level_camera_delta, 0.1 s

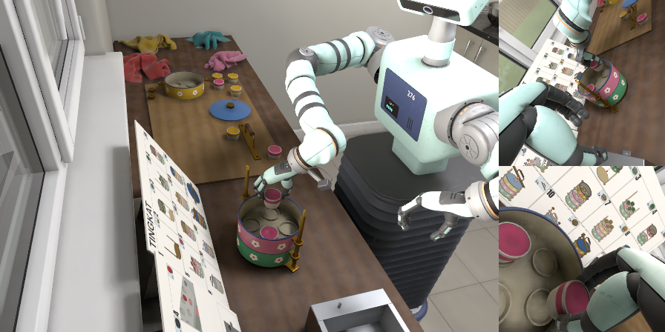R 93 658 712, -1 98 17, -100 0 -4, 38, tips 13 12 104, 18 63 105, 4 63 106. L 346 522 490, -7 100 4, 86 9 -50, 38, tips 13 -14 104, 18 -65 105, 4 -65 105. Base. Camera 796, 3 62 78, 100 -5 0

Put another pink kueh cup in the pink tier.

R501515500500500500485t501511499i500494499m499495499 L500500500500500500501t500500500i500500500m500500500 B500500500
